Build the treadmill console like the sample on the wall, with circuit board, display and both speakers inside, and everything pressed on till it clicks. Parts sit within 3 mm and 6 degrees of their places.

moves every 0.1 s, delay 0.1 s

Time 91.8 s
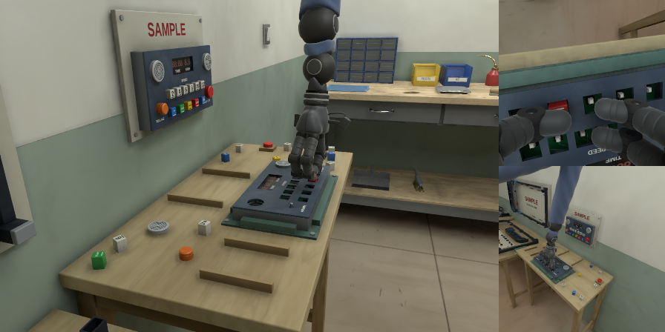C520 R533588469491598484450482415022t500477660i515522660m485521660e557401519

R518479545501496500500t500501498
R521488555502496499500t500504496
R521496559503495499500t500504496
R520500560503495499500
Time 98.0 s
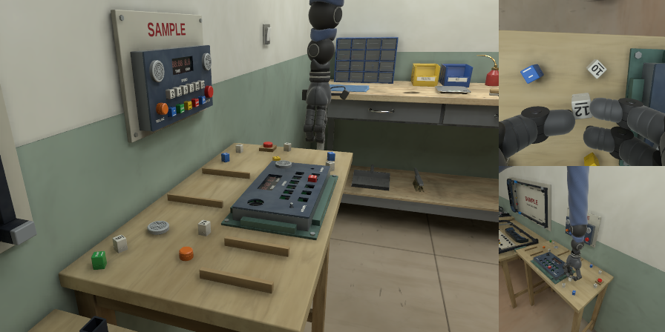C520 R546581522499600496462496407011t500482659i515517660m485513659e567387517

R474498447499505500500
R474498446499505500500
R475499449500505500500
R478501455500505500500
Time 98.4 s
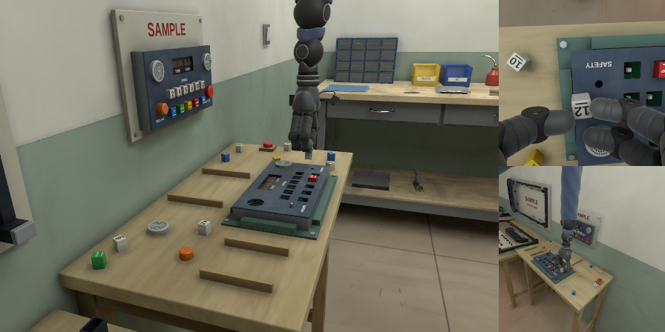C520 R534581498499600496455496411011t500482659i515517660m485513659e562389515

R484504467499504500500
R491505479
R496503490
hold
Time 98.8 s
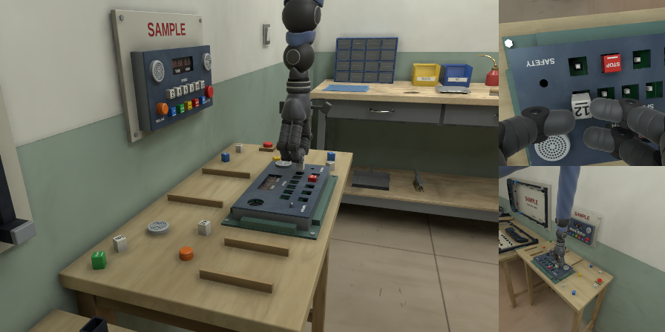C520 R528584488499600495452495413011t500482659i515517660m485513659e559393514

hold
hold
hold
hold
R502499501
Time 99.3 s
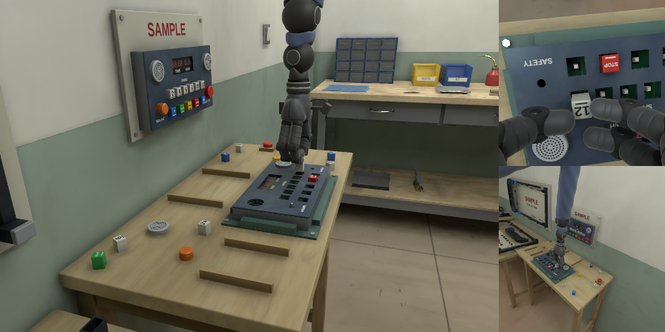C520 R528584488499600495452495412011t500482659i515517660m485513659e559393514

hold
hold
hold
R501501500502500500500
R501503500503500501500
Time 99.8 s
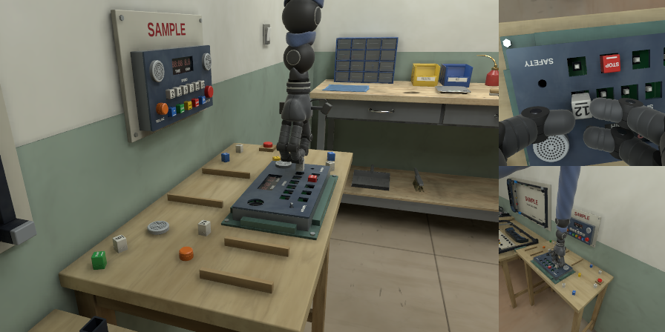C520 R528584488499600495452495412011t500482659i515517660m485513659e558394514

R500504499
R501504499
R501504500
R501505500
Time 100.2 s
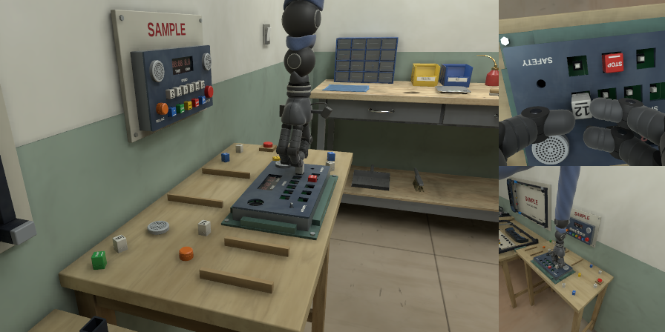C520 R528586488498600497452497412011t500482659i515517660m485513659e557396514

R501506500
R501505499
R501502499
hold
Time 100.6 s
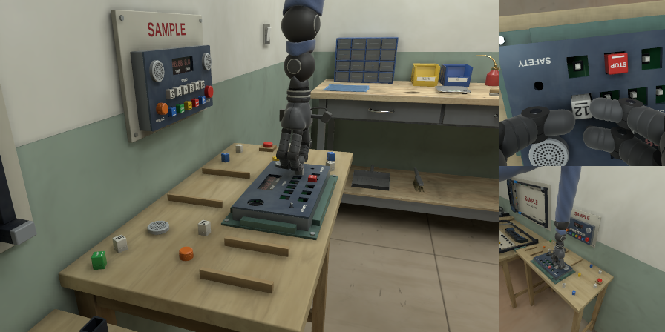C520 R528589488498600497452497412011t500482659i515517660m485513659e555398514

hold
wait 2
R501500500t500502499i500498499
Rt500499500i500499500
R501495500t500498500i500502500m500502500
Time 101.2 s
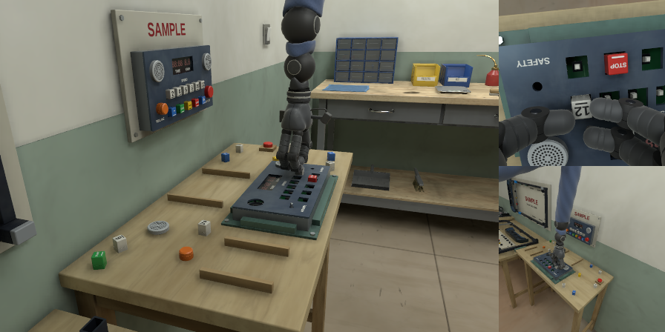C520 R528589488498600497452497412011t500482659i515517660m485513659e555399514

R501491498499500501500t500497500i500503500m500503500
R500491488492500504500t500496500i500505500m500507500
R499494480486500507500m500507501
R499500486490500506500
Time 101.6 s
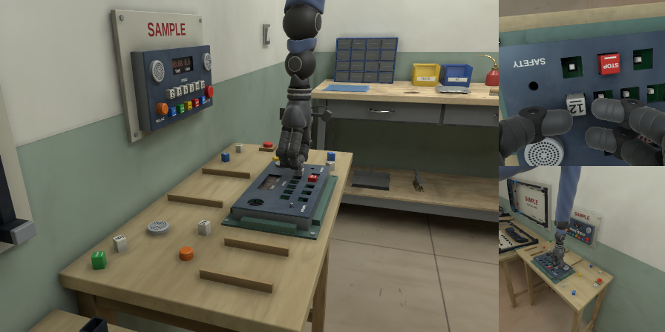C520 R528587484494599490452488413018t500478659i515520660m485517659e559397518

R500507496m500503501
R500511499
R501511499499500500500
R501509499
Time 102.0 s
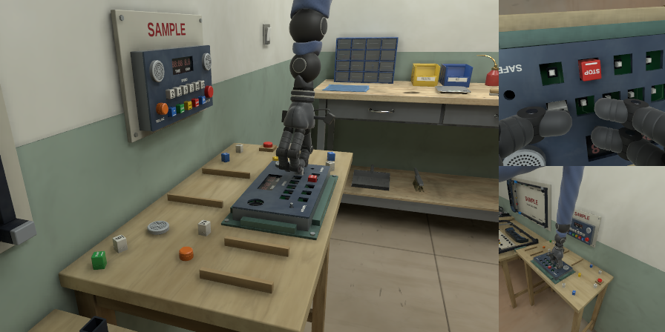C520 R527589482491598484453482414019t500480655i515521660m485521660e558399519

Rt500496505
Rt500495506
Rt500494507
R499506498t500493508
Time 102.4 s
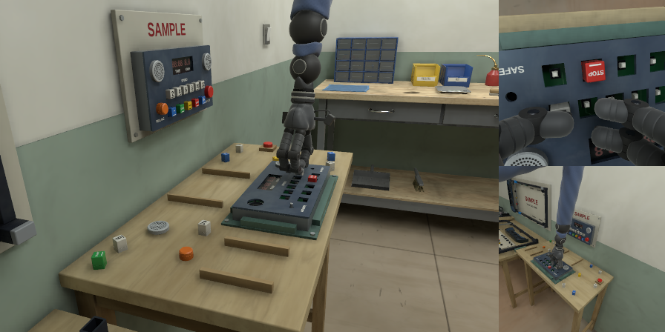C520 R528589482491598485453482414018t500481654i515521660m485521660e558400519

R499497498t500492509
R497488501t500491509
R488485517500501500500
R477486533501502499500t500497501
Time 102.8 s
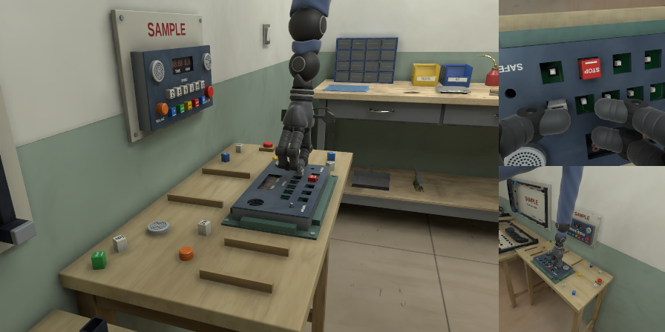C520 R526587482491598484453482414024t500475661i515521660m485521660e560397519

R470491544502503498500t500503497
R466497549503504498500t500505496
R463499551504504498500t500504496
R463499551504504498500
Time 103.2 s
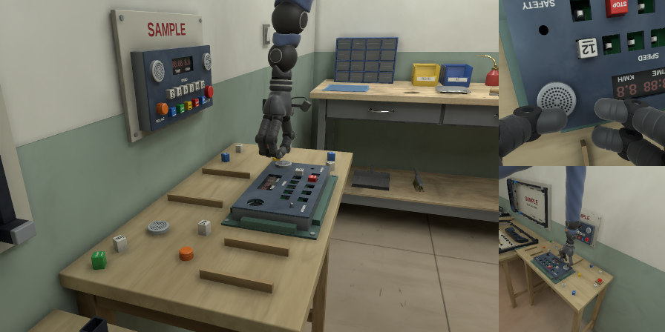C520 R512584503494599488448487416023t500476660i515522660m485521660e560396518

R464499551504504498500
R464499551504504499500
R464499550504504499500
R464500548504504499500
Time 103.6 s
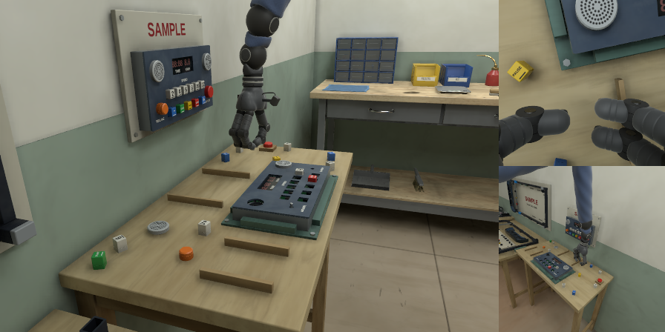C520 R495584527497600493442493419022t500477659i515522660m485521660e556402518

R464506538503503499500
R466513525
R479519511
R494520502502500501500
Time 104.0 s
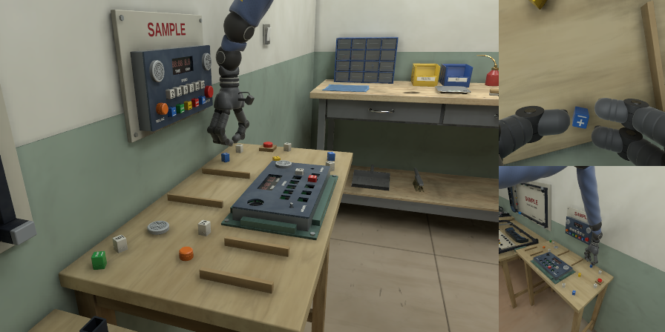C520 R479588542499600496439496421022t500477659i515522660m485521660e549414519

R501512499
hold
hold
hold
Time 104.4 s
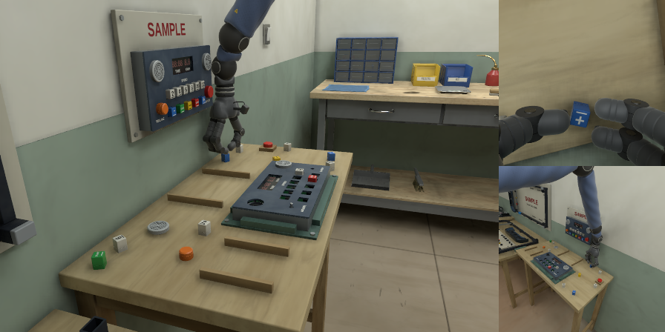C520 R479592542498600497439497421022t500477659i515522660m485521660e548417519

hold
hold
R501499499
hold
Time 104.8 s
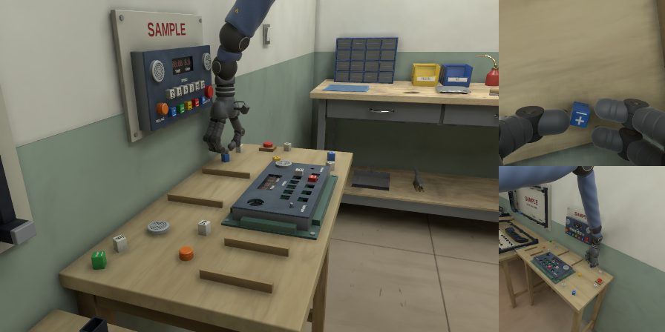C520 R479593542498600497439497420022t500477659i515522660m485521660e548417519

hold
hold
R501502500
R501505501
R501506501
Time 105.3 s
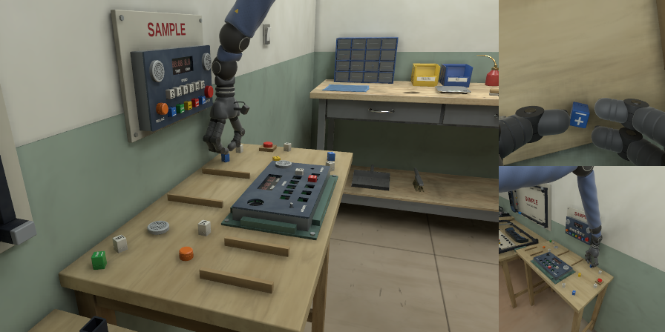C520 R479593542498600497439497420022t500477659i515522660m485521660e548417519

R501505500
R501503499
hold
hold
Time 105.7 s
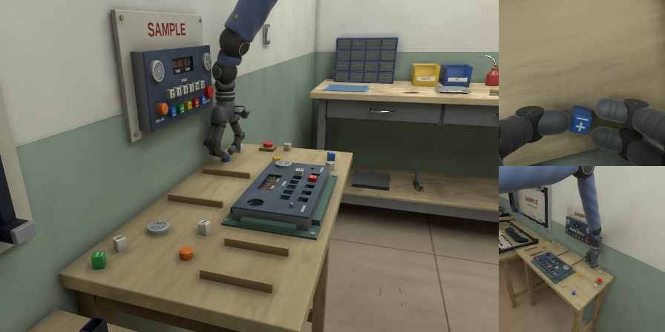C520 R479596542498600497439497420022t500477659i515522660m485521660e547420519

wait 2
R501498500
hold
R502497500
hold
R501498500
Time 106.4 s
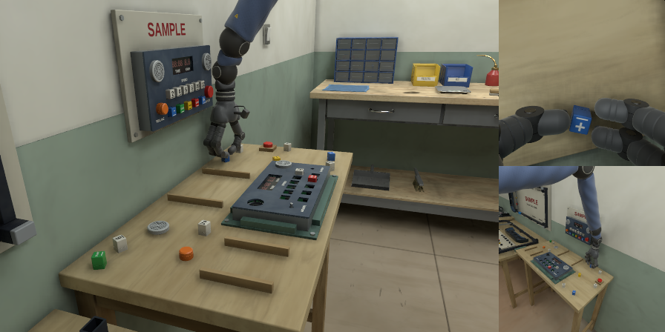C520 R479596542498600497439497420022t500477659i515522660m485521660e547419519

hold
R501499500t500504500i500495499m500496500
hold
Rt500504500i500495500m500495500
